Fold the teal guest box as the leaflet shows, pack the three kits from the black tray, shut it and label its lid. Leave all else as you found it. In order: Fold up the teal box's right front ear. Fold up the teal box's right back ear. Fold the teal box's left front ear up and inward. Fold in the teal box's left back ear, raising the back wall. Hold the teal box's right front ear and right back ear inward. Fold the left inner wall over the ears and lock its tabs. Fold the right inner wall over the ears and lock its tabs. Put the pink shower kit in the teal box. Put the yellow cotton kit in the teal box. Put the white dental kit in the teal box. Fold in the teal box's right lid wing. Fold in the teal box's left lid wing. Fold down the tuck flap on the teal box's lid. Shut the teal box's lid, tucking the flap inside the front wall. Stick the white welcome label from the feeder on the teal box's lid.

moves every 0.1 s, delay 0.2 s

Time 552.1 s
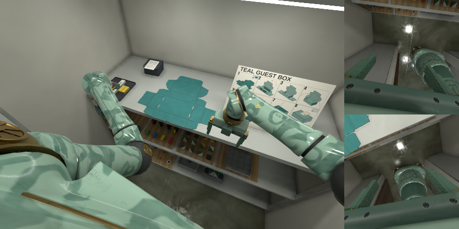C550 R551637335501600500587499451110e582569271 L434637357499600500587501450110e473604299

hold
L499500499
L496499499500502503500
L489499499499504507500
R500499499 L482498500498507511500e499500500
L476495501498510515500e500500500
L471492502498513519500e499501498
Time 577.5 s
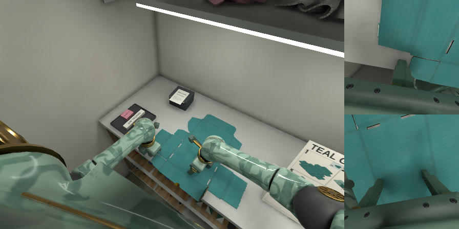C550 R526675323484598513561499580088e572586265 L473675337500600501579501439000e428613281

L505503497500499500500
L509502493
L510500493
L506497496498499498500
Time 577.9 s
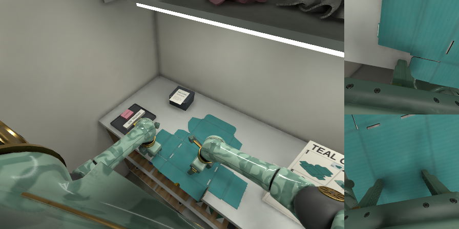C550 R527675323484598513561499579088e572586265 L473675336499600501580501440000e429613280

L504493498494500493500
L505491498490500487500
L505490498488500484500
L506489497488500484500
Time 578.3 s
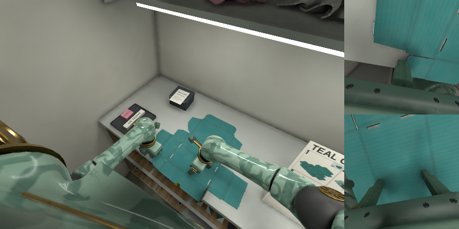C550 R527675323484598513561499580088e572586265 L475673335505600496580494440000e429613279

L508489496488500485500
L510489494489500485500
L516489490492500490500
L522491485497500496500
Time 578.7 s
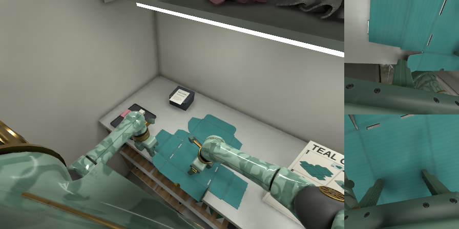C550 R527675323484598513560499580088e572586265 L476669334527594480576467444000e426612282

L531496479502500503500
L535501476505500507500e519509484
L534511476506500509500
L529520480506500509500
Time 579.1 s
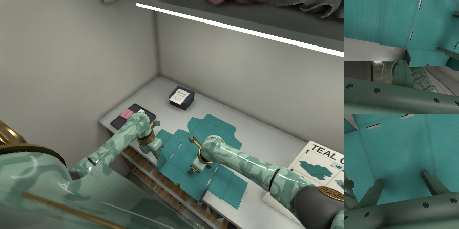C550 R526675323484598513560499580088e572586265 L486666326529593478575464444000e427613280

L520520487504500505500
L508513493502500503500
L490501492503500507500
L474491488505501512500
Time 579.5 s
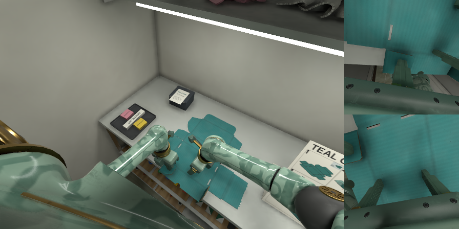C550 R526675323484598513560499580088e572586265 L496672319519597486578476442000e436615275

L466489488505501515500
L466493492505501515500
L475498501503500510500
L486500508
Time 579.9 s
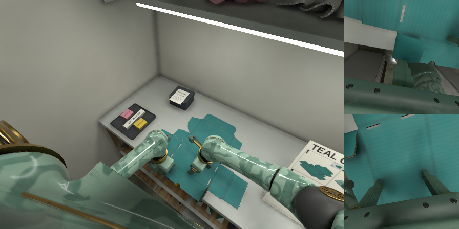C550 R527675323484598513560499580088e572586265 L486669314502600493580494440000e433615270

L496499511
L503496511
L507489510
L508482512
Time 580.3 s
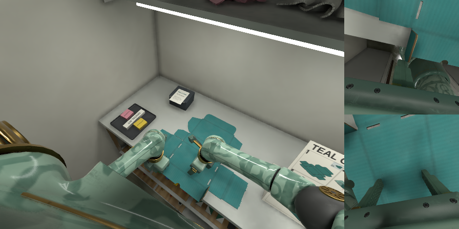C550 R527675323484598513560499580088e572586265 L481668316496600494580500440000e431615269

L511480516
L515482520
R500501501 L496508496500500500500
L491517489
